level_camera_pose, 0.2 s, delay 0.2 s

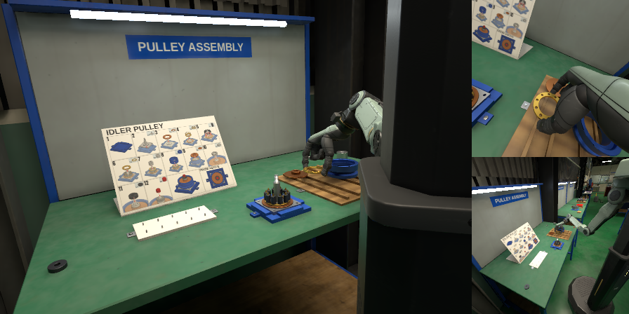R 257 286 944, -26 96 -12, -47 -1 88, 48, tips 20 10 149, 19 101 150, 8 53 79, -13 49 71. Base. Camera 352, -2 23 97, 100 7 0
R564572486474596488453499588048t500500500i500500500m500500500r500500500 B500500500

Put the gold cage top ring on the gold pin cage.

R549558471474596487453499588033t500513499i500488499m500500497r500501496
